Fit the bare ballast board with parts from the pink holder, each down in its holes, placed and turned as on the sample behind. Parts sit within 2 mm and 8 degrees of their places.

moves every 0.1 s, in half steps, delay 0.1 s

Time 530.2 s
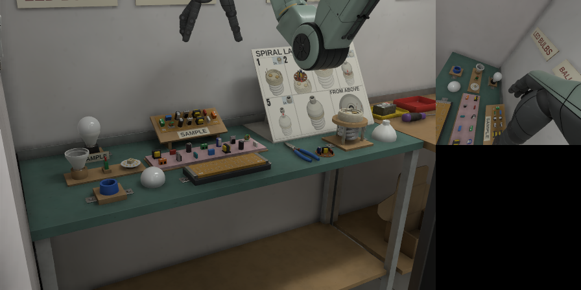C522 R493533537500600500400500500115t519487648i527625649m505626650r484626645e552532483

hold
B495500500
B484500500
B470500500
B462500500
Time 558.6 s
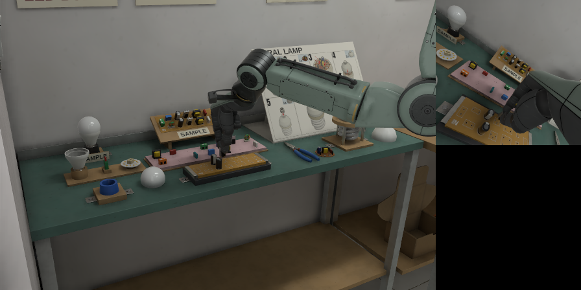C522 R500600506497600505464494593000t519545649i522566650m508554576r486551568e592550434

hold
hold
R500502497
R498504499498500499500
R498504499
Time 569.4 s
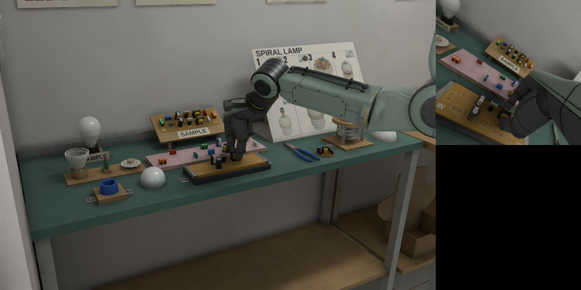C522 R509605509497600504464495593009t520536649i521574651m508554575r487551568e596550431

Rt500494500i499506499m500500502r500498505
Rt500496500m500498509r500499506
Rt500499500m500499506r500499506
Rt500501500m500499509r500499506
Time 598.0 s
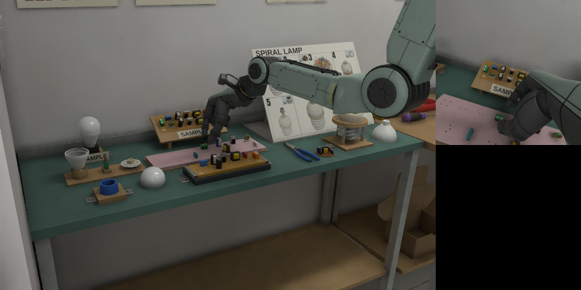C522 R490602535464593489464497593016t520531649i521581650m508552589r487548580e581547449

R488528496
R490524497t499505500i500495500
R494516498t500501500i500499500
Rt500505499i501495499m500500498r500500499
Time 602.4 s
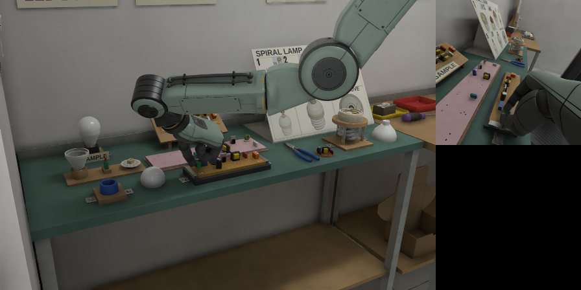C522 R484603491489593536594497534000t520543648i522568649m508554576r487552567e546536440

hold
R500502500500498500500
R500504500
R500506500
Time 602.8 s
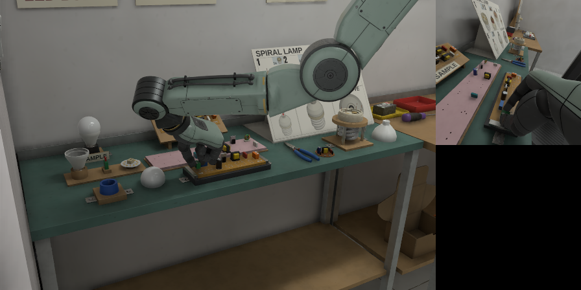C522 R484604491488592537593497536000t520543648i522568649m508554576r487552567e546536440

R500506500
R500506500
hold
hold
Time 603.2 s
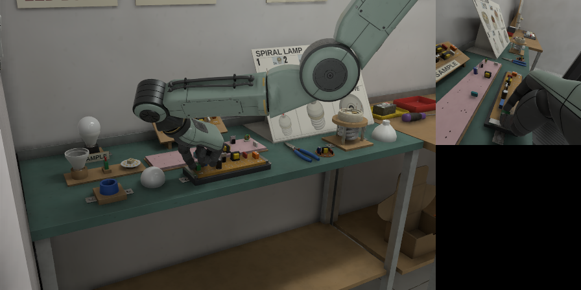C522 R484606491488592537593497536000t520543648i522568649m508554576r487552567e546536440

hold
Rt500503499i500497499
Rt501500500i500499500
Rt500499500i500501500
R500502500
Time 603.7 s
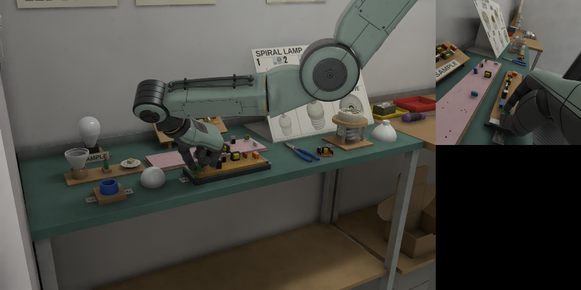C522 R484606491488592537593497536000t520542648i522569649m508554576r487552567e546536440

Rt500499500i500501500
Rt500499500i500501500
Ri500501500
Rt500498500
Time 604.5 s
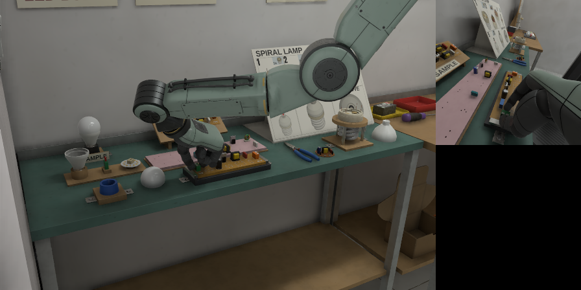C522 R484606491488592537593497536003t520540647i522571649m508554576r487552567e546536440

Rt499497500
Ri500501500
Rt499498501
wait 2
R500480500t500497500i500502500
R505460504
R524464525i499503500m500500502r500498505
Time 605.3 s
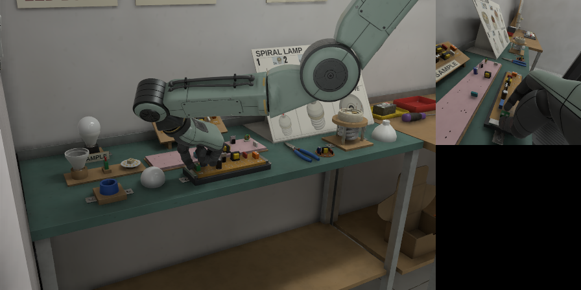C522 R484604491488592537593498536006t519537648i522572649m508554576r487552567e547536440

R548478549t500498501i499504501m500499509r500499506
R562490567m500499506r500499506
R569496575m500497506r500499506
R573500577i500501500m500498505r500498505
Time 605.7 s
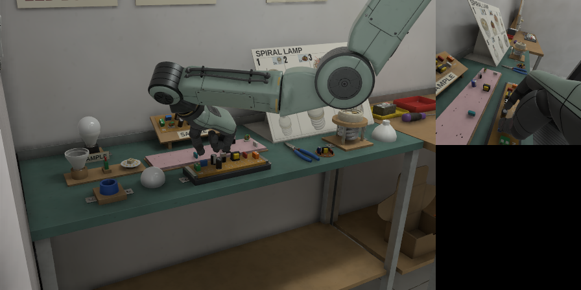C522 R493598501488592536593498536011t519534649i521577650m508552582r487551573e555540442

R573500577501500498500r500498505
R573500577
R573500577m500501502
R573500577
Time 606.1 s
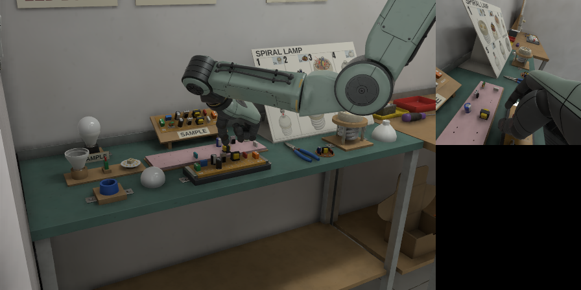C522 R510598518488593536593498536011t519534649i521578650m508550587r487548579e566544445

R568502574
R553516556m500501501
R533526533501500498500m500501501
R514520515
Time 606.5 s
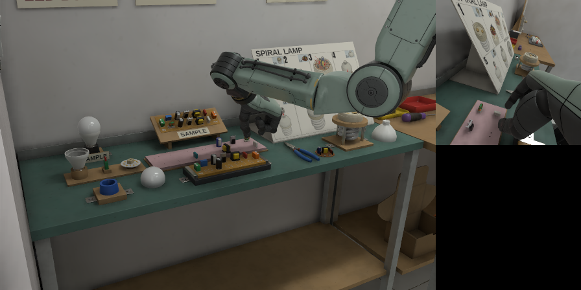C522 R524600533488593536593498536011t519534649i521578650m508551588r487548580e573546448

hold
R500500500
hold
R500502500t500502500i500499500
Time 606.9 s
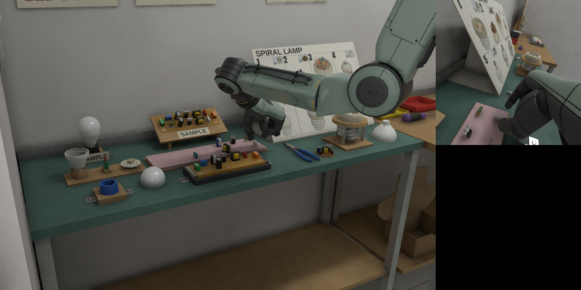C522 R526602535489593536593497536011t519534649i521578650m508552589r487548580e574546448

R498512506t500506500i500496500
R497522510
R496528512i500496500
R496526509t500503499i500497499
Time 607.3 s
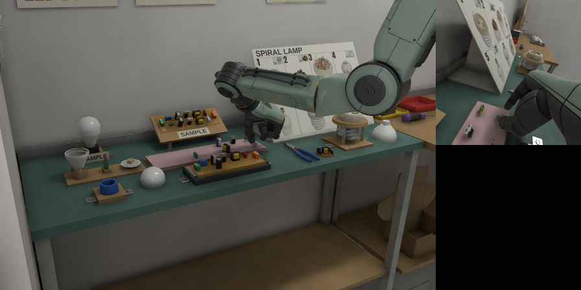C522 R526606537489593536593497536005t519539649i521575650m508552589r487548580e573545449

R498514506t500501500i500499500
Rt500501500i500499500
R501500498t500504499i500496499m500500499r500500499
Rt500508498i501491498m500500496r500500496
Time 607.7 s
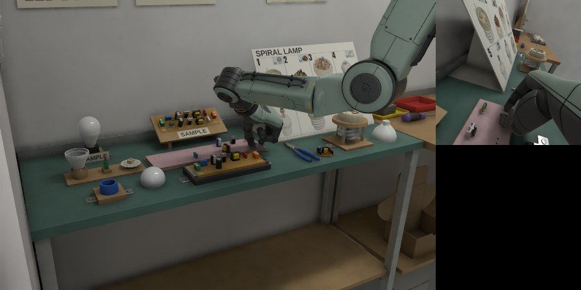C522 R525608538489592536593497536002t520541649i521573650m508552589r487548580e572545450

Rt500501500i500500501m500500501r500500501
Ri500502501r500500502
Rt500499500i500501500m500500502r500500502
R500500500t501506498i501494498m500500497r500501497
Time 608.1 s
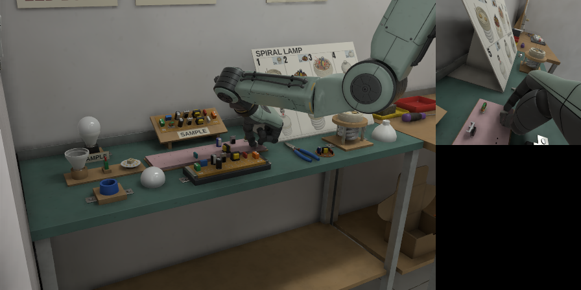C522 R525609538489592536593497536000t520543648i522571650m508552590r487548580e572545450

Rt501510497i501491497r500500496
Rt500497501i500503501m500500501r500500501
Rt500499500i500501500m500500502r500500502
Rt500503499i500497499m500500499r500501500
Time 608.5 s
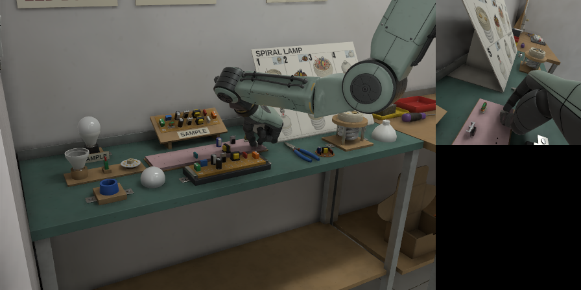C522 R525609538489593536593497536000t520545648i522569650m508552588r487548578e572545450

Rt501508498i501492498m500500496r500500496
Ri501493498
Rm500500496r500500497
Rt500507498i501493498m500500496r500500497
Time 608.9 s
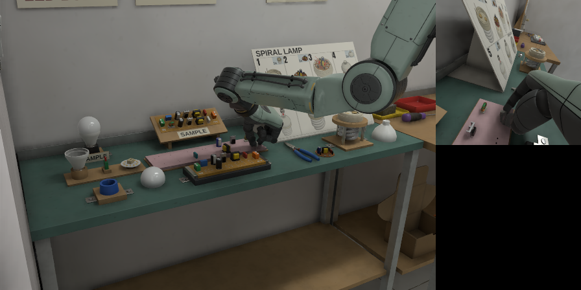C522 R525609538489593536593497536000t520546648i522568649m508552585r487549575e572545450

Rm500500496r500500497
R500498500m500500496r500501497
R500490500t501508498m500500496r500501497
R500476500
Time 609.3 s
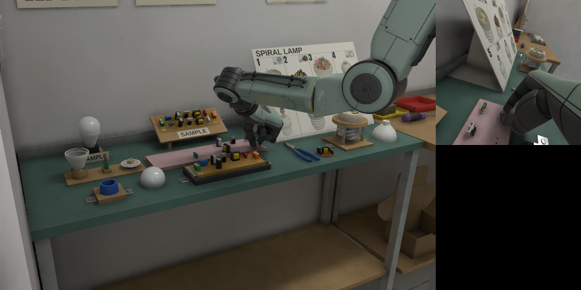C522 R525608538489593536593497536000t519546648i522567649m508552580r487549571e572545450

R499454494m500501497r500501497
R497440483
R492456450501502498500
R485480418i501492498m500501499r500501499
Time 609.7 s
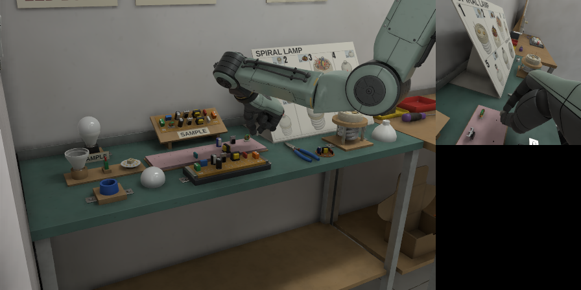C522 R525598535489592537593497536000t520546648i522568649m508553576r487551568e573545449

R481496403
R480502402
R480506404498502499500t501509497
R483514414
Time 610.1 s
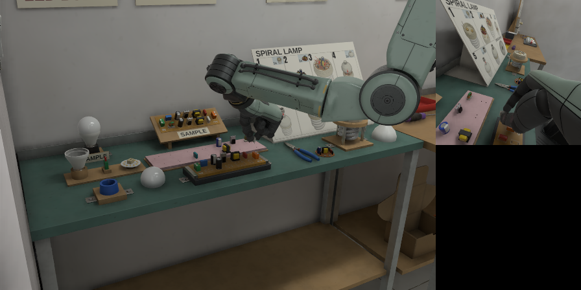C522 R521596514490592538593496535000t519546648i522567650m508554576r487551568e576547441

R491532444
R496544475
R499530492
R500510497
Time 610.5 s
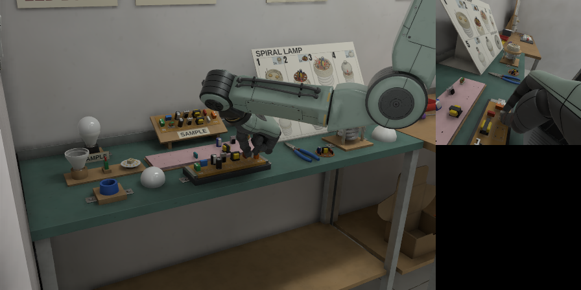C522 R519603504491592537594495535000t519546648i522568650m508554576r487551567e577548438

hold
R500500500
hold
R500502500500500503500
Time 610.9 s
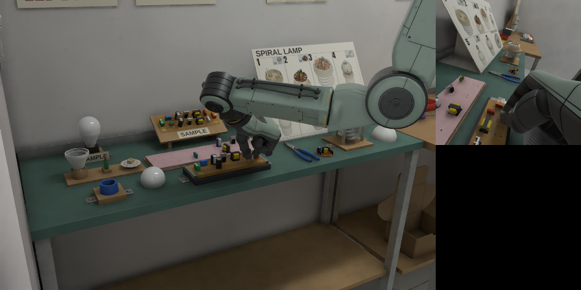C522 R519604503490592537594496535000t519546648i522568650m508554576r487551567e577548438

hold
R502502501500498503500
R500502500
R501504498
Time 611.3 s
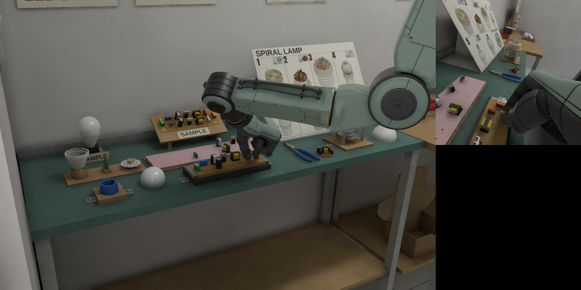C522 R519604504488592537593498535000t519546648i522568650m508554576r487551567e578548438

R500506500
R500506500
R500506500
R500504500
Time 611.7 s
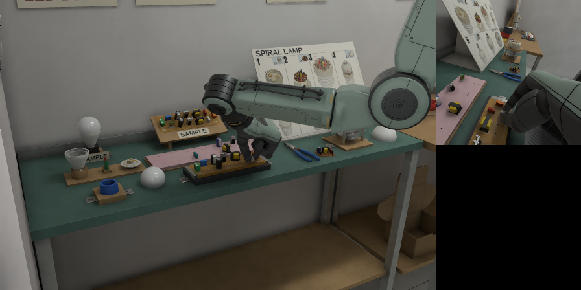C522 R519605503488592537593498535000t519547648i522568650m508554576r487551567e579548437

Rt502508498i502491497
hold
hold
Rt500504499i500496499
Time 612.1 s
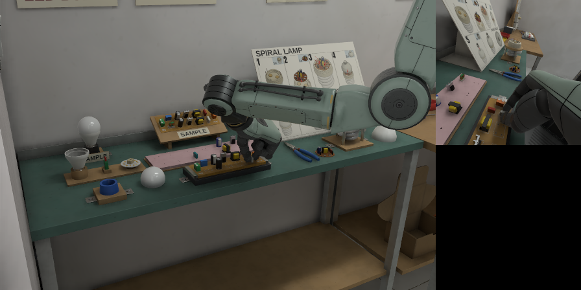C522 R519606503488592537593498535000t520546648i522568650m508554576r487551567e579548437

R500502500t499500500i499500500
Ri500501500
Rt500499500i500501500
hold
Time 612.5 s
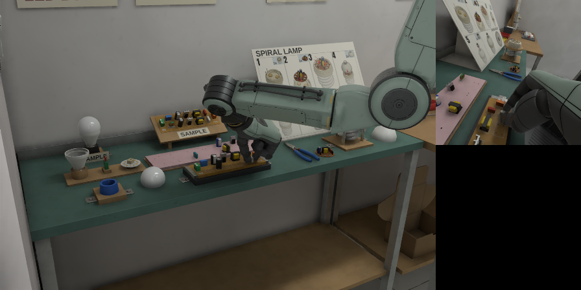C522 R519606503488592537593498535000t519546648i522569650m508554576r487551567e579548438

Rt500498500i499501500
Rt500497500i499502500
Rt500496499i499503499
Ri500502500
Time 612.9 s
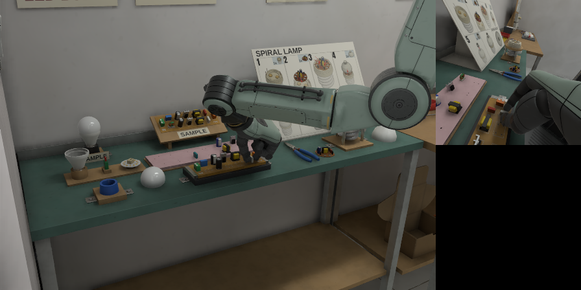C522 R519606503488592537593498535000t520544648i521571650m509554576r487551567e579548437

Rt500497500i500501500
hold
Ri500499500
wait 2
R500478500t500496501i500502500m500500502r500498504
R500460503500498500500t500495501m500498508r500499506
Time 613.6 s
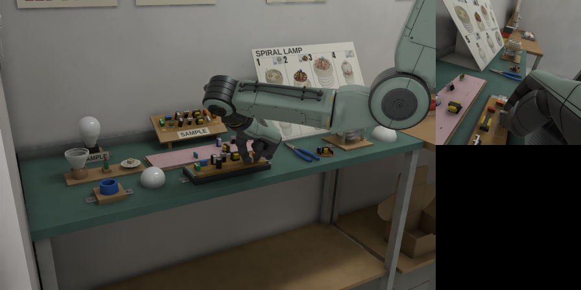C522 R519606503488592537593498535002t520542648i521572650m509554576r487551567e579548437

R501464516497486498500t500497501i500502500m500499506r500499506
R502476531494474495500m499499509r500499507
R503488544492462494500r500499506
R500496552493452493500m500500506r500499505
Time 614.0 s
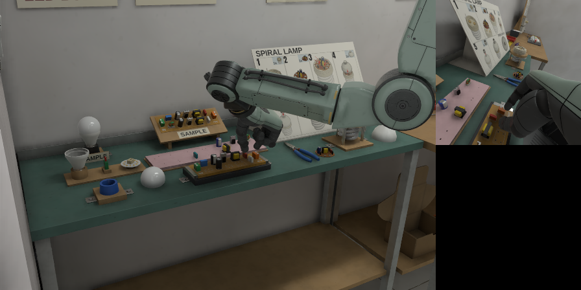C522 R519599507486593533589497545006t519537649i521574650m508553583r487550575e581549437

R502498556493448490500
R502498556493448490500m500500502
R499498556494448491500
R499500556495446489500
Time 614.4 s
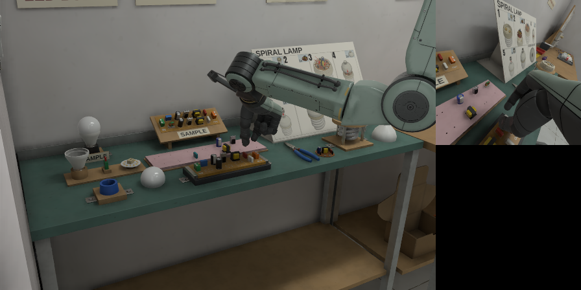C522 R519598520483597518561496579006t519538649i521574650m508552589r487549580e587549437

R499500556498446489500
R499500556498448489500
R500500554498448489500i499501500
R500500554501448488500
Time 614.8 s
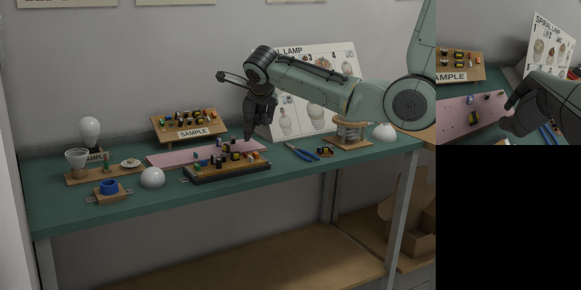C522 R519598530485599509529495596006t519538649i521574650m508552589r487549580e588549439

R499500553503450490500
R497500552503450490500
R498500548504450488500
R498504543505450489500
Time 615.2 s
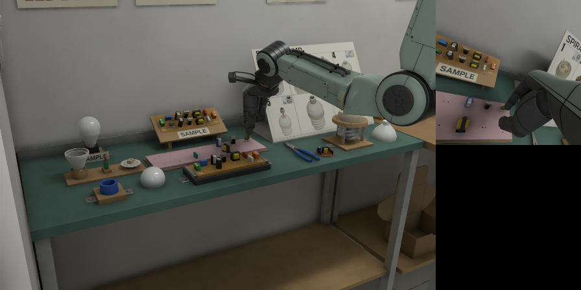C522 R519598542492600505490494599007t519538649i521575650m508552589r487549580e586549444

R499514536505464494500
R501524523502482497500
R499518512
hold
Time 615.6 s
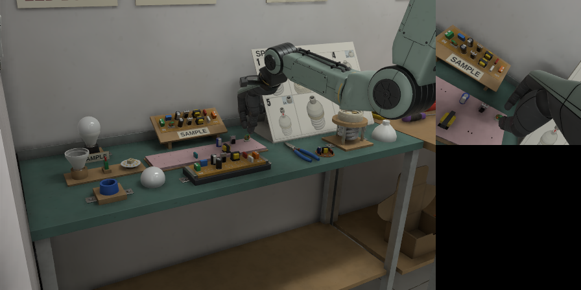C522 R519601550497600506463494593007t519538649i521575650m508552589r487549580e585548449

R500502500502500501500
R501502498
hold
Rt500502500i500498500
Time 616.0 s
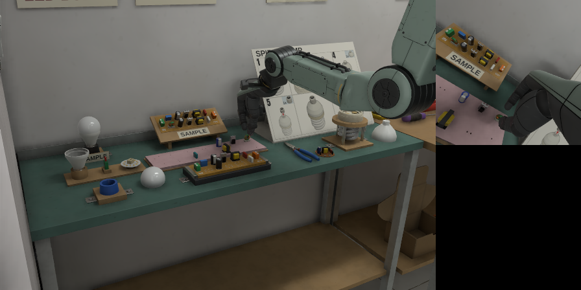C522 R519602550497600506462493592007t519538649i521575650m508552589r487549580e585548449

R498506499t500503499i500497499
R498516499t500507498i501493498m500500498r500500498
R500520500t500501500i500499500m500500501r500499500
R500518500t500503500i500497500m500500499r500500499
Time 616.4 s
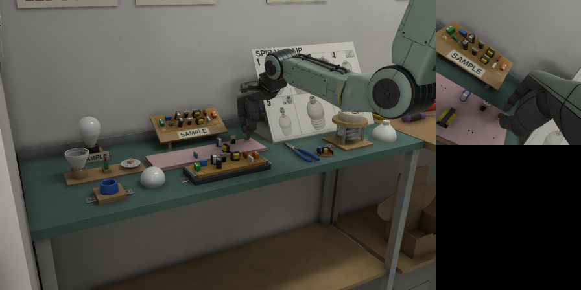C522 R519605550497600506462493592000t520542648i522570649m508552588r487549579e585548449

R500512500t501505499i501495499m500500497r500500497
Rt500498500i500501500m500500501r500500501
Rm500500502r500500502
Rt499495501i499505501
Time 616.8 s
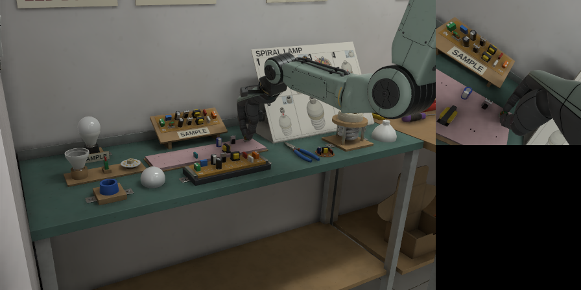C522 R519607550497600507462493592001t520541648i522570649m508552589r487548579e585548449

Rt500499501i500501501
Rt500504501i500497501
Rt500505500i500496500
Rt500506500i500494500
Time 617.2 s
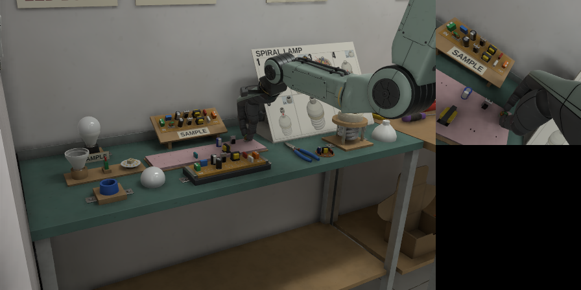C522 R519607550497600506462493592000t519543649i521570651m508552590r487548580e585548449

Rt500506500i501494500
Rt500503500
Rt501504498i501495498m500500499r500500499
Rt501508497i501492497m500500497r500500497
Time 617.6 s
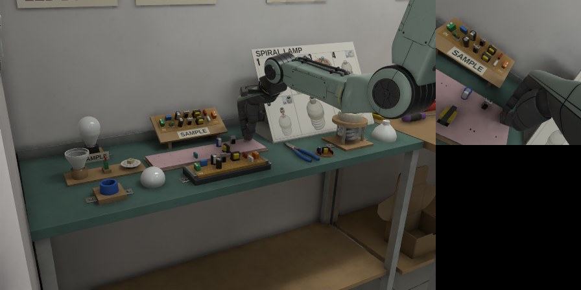C522 R519606550497600507462493592000t519545650i522567651m508552590r487548580e585548449

Rt501511496i501490496m500499496r500500496
Rm500500496
Rt501512496i502489496m500500496r500500497
Rm500500496r500500497
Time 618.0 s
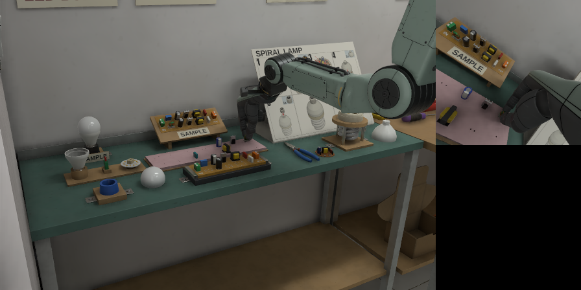C522 R519607550497600506462493592000t519545649i522566651m508552585r487548576e585548449

Rm500500496r500500497
R500498500t502511497m500500496r500501497
R500490500m500500496r500501497
R501478498
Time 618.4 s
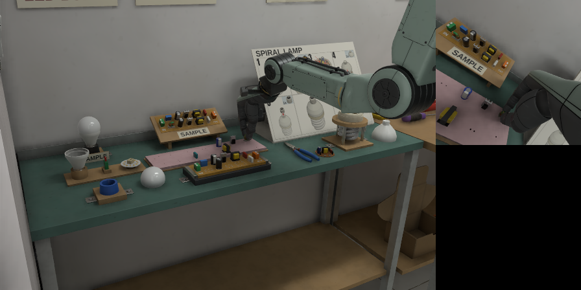C522 R519606550497600506462493592000t519546649i522566650m508552580r487549572e585548449

R501454498m500501497r500501497
R498432496
R485438469
R468462438m500501499r500501498
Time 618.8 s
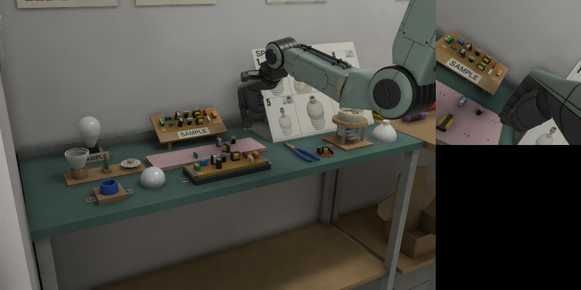C522 R519595549496600507462492592000t519546649i522566650m508553577r487550569e585548449

R461482418
R456494407
R456500404500502500500
R456502404
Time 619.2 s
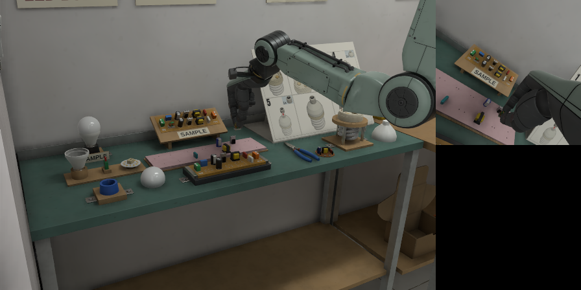C522 R510591530497600507463492592000t519546649i522566650m508554576r487551567e587549441

R455502406
R455502406
R455502406
R456502407499500502500
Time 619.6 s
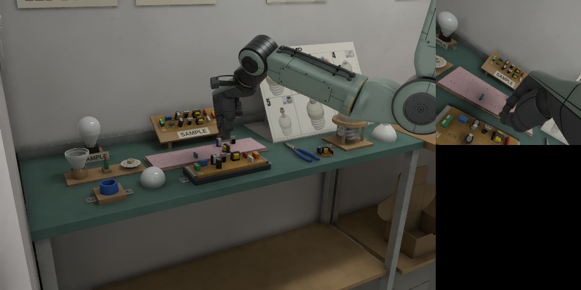C522 R500591509497600508464492593000t519546649i522566650m508554576r487551567e590550435

R461512418
R467528432
R479544460
R492552487
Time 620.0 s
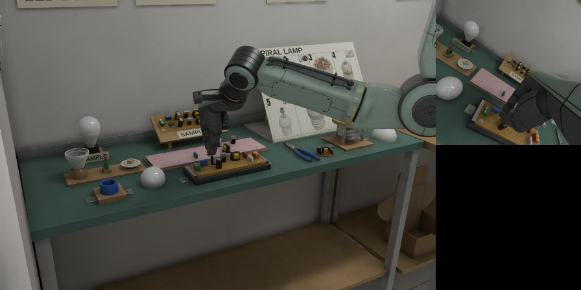C522 R492596492496600508464491593000t519546649i522566650m508554576r487551567e590550433

R498536499
hold
hold
hold
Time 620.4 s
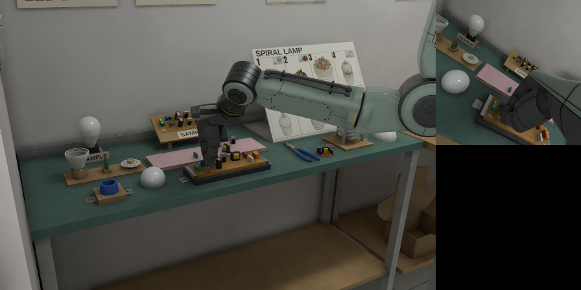C522 R491602491496600507464492593000t519546649i522566650m508554576r487551567e590550433

R501502498503506500500
R501502498506508502500
R500502497506506502500
hold
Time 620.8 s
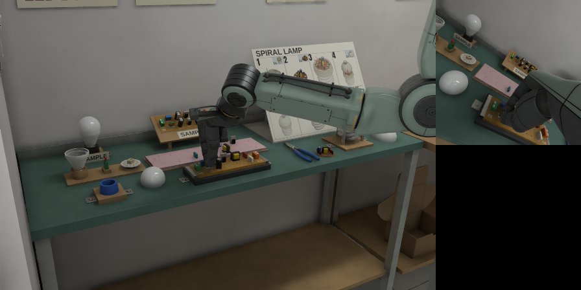C522 R492602491496599510467489594000t519546649i522566650m508554576r487551567e590550433

R500504500
R500506500
R500508500
R500506500
